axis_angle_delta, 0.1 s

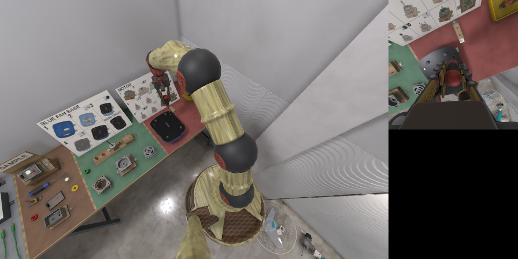R 680 154 1046, 1 -1 -100, 0 -100 1, 28. Camera 41 171 1705, 47 -16 -87, -32 -95 0

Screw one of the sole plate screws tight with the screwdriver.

position: -0.1 -0.1 -0.6; rotation: 0.01 0.00 -1.00 32.0; gripper: 0.0
